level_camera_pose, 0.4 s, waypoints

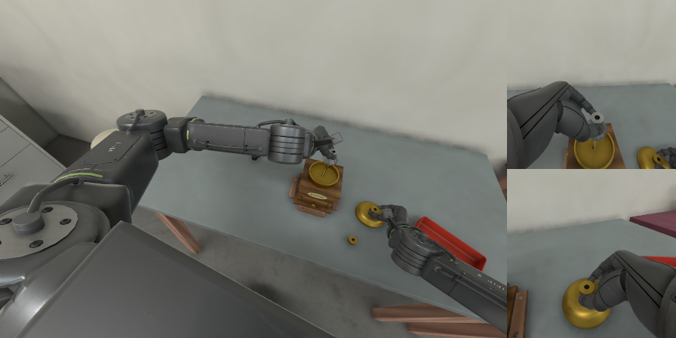R 369 585 267, -29 77 57, 89 0 45, 12, tips 13 22 105, 13 57 105, 5 36 62, -9 34 56, -18 33 50. L 200 412 350, 67 74 -7, -12 1 -99, 8, tips 13 -25 104, 13 -52 105, 6 -38 53, -9 -36 47, -19 -35 43. Base. Camera 625, 0 81 58, 100 0 0
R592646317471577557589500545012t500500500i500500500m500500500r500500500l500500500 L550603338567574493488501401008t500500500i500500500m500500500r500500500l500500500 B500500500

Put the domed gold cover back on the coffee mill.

R592646317471577557589500545000t501512497i502488497m500500498r500500497l500500498 L550603338567574493488501401000t501488497i502511496
